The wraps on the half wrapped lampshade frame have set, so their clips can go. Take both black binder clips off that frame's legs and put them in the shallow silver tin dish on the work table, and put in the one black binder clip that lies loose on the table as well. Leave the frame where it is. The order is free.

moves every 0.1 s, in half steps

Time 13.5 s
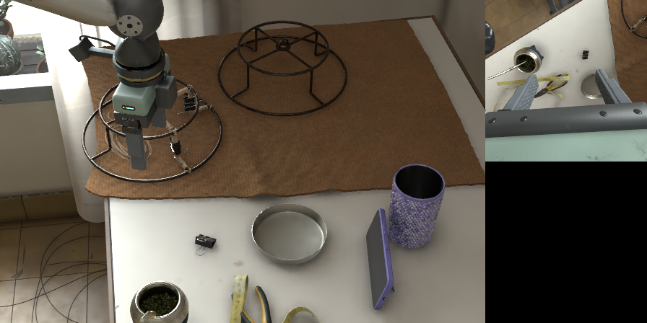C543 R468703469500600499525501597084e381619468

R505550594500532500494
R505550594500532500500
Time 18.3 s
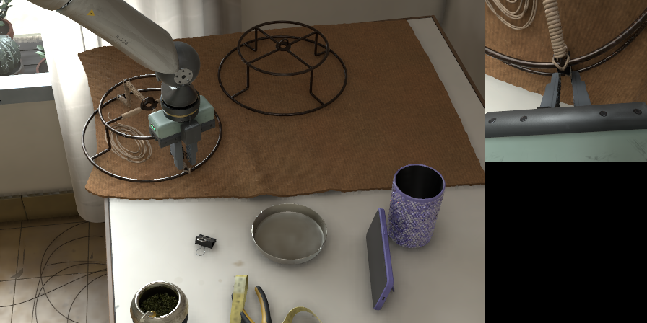C543 R475765521500600500585500552016e413644498

R516472476
R515450479
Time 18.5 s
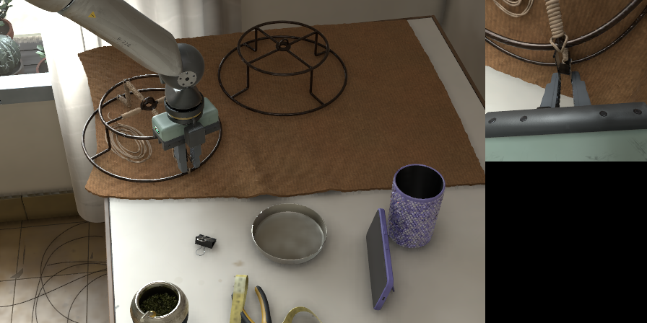C543 R476763519500600500585500552016e413643496

R526434477500494500500
R544430465500488500500
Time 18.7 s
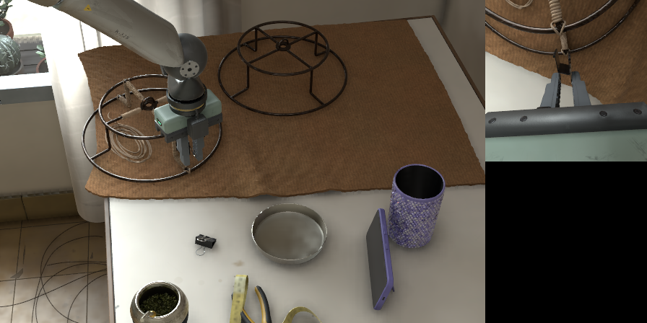C543 R479755516500600500584500554016e412641494

R563452451500486500500
R578480438500486500500
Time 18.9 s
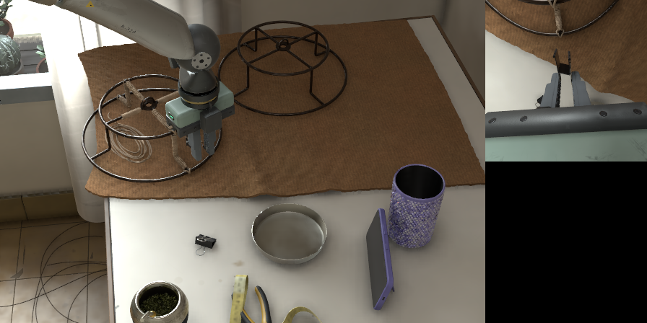C543 R484750513500600500582500557016e413641490

R588496433500484500500
R588498431500484500500
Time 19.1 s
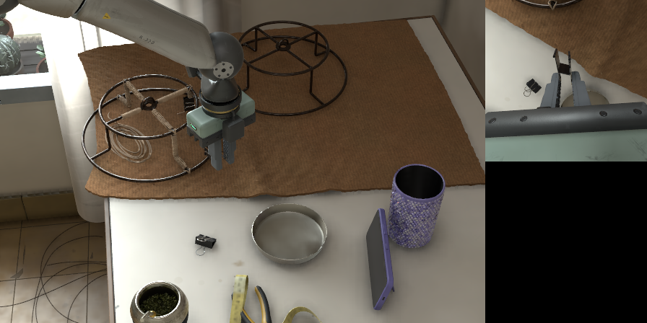C543 R495749503500600500578500563016e419645487

R588504433500486500500
R585510434498486499500
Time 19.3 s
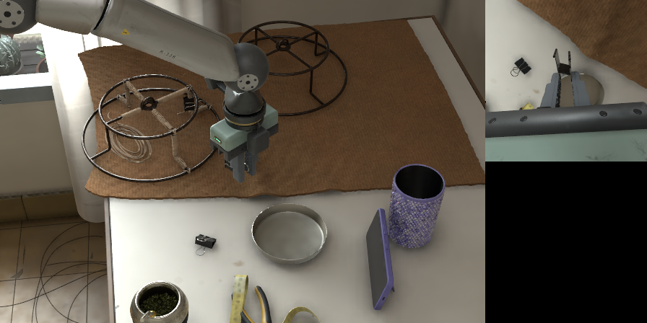C543 R505749496499600500574501567016e425650483

R577528440499484497500
R563544451501486498500
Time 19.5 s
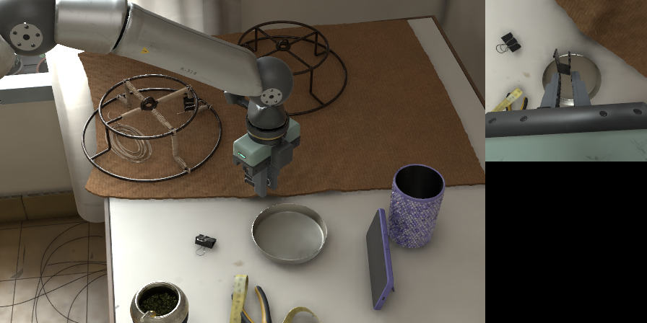C543 R513751489500600499570501571016e431657480

R539546470500490500500
R516538490500494500500
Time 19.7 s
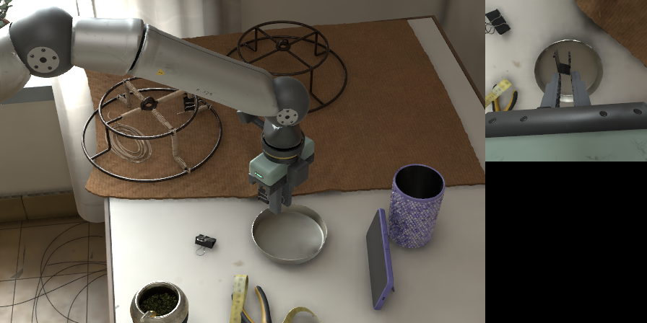C543 R518757485499600499567501574016e435664478

R503520499
hold
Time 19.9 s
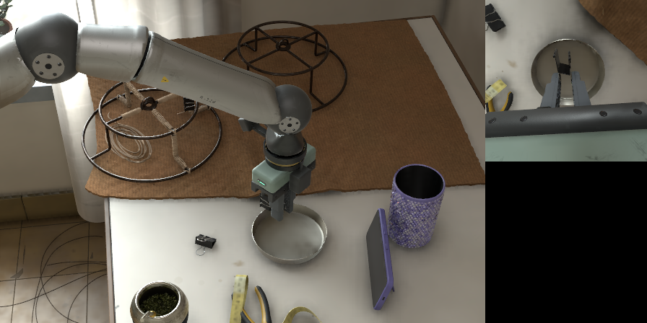C543 R519759485499600499566501575016e436665477

R500498500501500498500
hold
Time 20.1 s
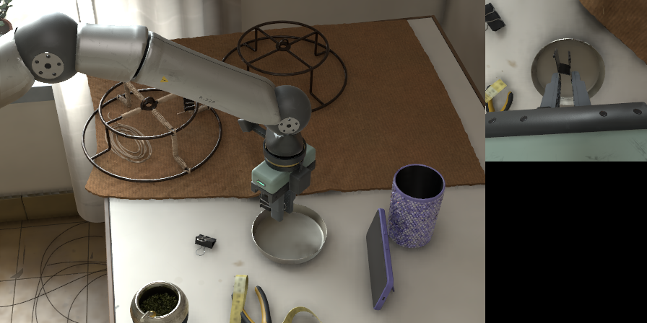C543 R519759485500600500566500575016e436665477

hold
R500512500
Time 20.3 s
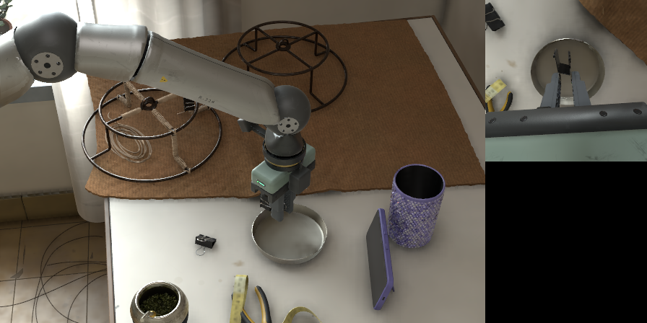C543 R519759485500600500566500575016e436665477

R500524500
R500536500
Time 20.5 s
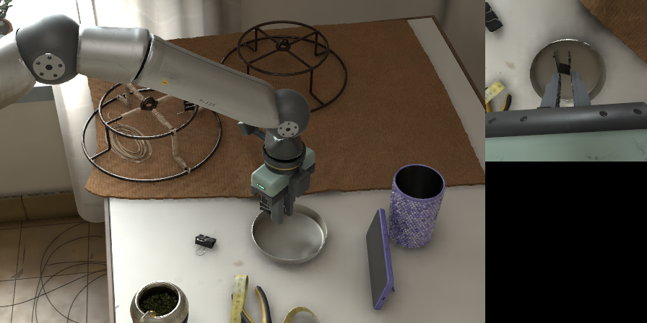C543 R519762485500600500566500575016e436666477

R500540500
R500538500
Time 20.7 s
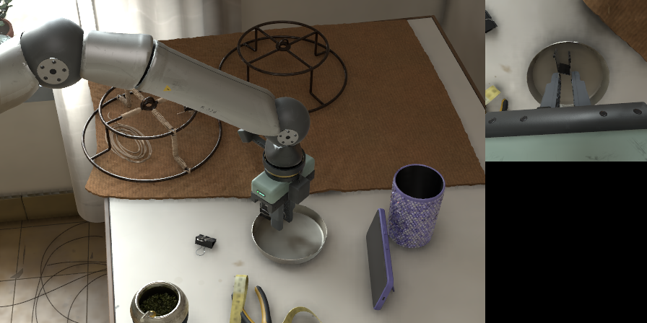C543 R519766485500600500566500575016e438668478

R501526498500500500510
R501514498
